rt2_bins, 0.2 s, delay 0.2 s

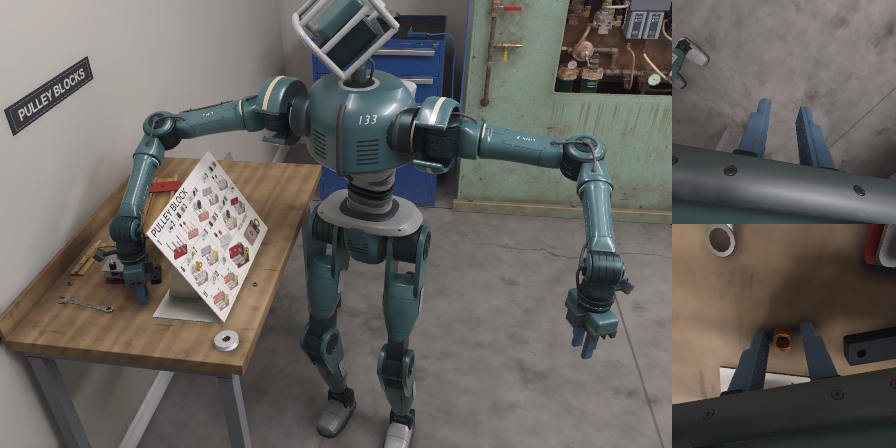R 459 -444 15, 0 0 -100, -80 -60 0, 33. L 309 622 101, 0 0 -100, 80 60 0, 26. Base. Camera 1339 565 1042, -75 -37 -56, -42 91 -4

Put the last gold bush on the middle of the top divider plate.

0 128 128 128 128 128 128 231 128 128 128 128 128 128 194 128 128 128
